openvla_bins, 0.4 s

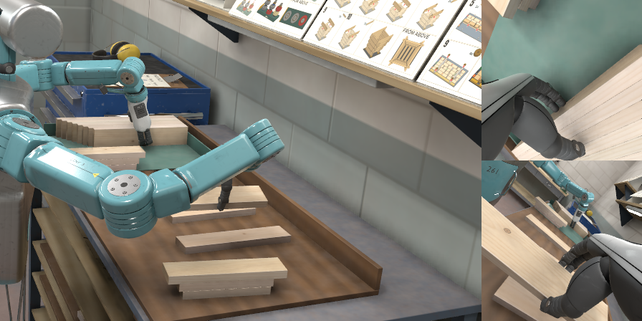R -52 73 1565, -22 84 49, -34 -54 77, 52, tips 15 13 124, 21 80 125, 4 80 125. L -314 -92 2258, -18 32 93, -44 -87 22, 63, tips 15 -8 125, 21 -86 125, 4 -86 125. Base. Camera 696, 10 -95 -31

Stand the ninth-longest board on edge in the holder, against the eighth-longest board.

123 121 140 134 125 130 98 128 128 128 128 128 128 128 128 128 128 119 110 118 130 122 144 128 122 128 128 128 128 128 128 128 128 128 128
